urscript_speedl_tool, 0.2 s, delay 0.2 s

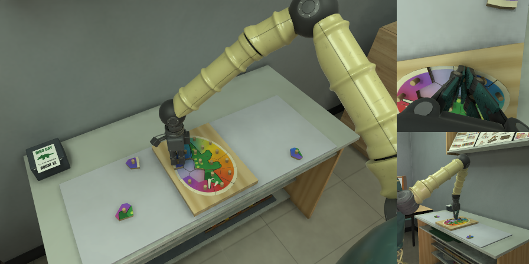R -93 895 724, 0 100 0, -8 0 100, 5. Camera 944, -1 72 69, 100 2 0

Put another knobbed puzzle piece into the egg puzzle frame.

speedl(in_tool([0.000, 0.000, 0.000, 0.00, 0.00, 0.00]), a=5)
rq_move(216)
